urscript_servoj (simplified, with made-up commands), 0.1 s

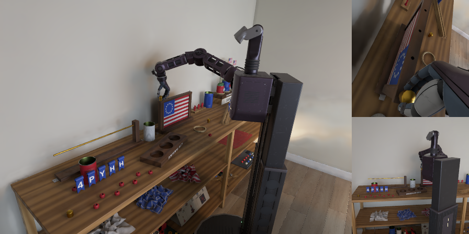R joints 117 35 -145 64 123 -80 153, 565 -325 266, 33 27 -90, -70 -57 -43, 22, tips 12 22 104, 17 56 106, 4 57 106, -11 50 102, -23 51 92. Torso joints 773. Base. Camera 230 1104 701, 15 -92 -37, -99 -17 3
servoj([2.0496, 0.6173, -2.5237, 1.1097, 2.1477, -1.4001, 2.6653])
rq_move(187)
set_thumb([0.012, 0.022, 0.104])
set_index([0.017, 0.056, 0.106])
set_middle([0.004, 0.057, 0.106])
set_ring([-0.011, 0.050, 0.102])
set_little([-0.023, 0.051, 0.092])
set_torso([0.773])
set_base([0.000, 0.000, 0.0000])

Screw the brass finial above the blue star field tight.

servoj([2.0576, 0.6216, -2.5255, 1.1200, 2.1441, -1.4022, 2.6643])
rq_move(234)
set_thumb([0.014, 0.037, 0.100])
set_index([0.017, 0.047, 0.103])
set_middle([0.004, 0.052, 0.104])
set_base([0.000, 0.000, 0.0001])
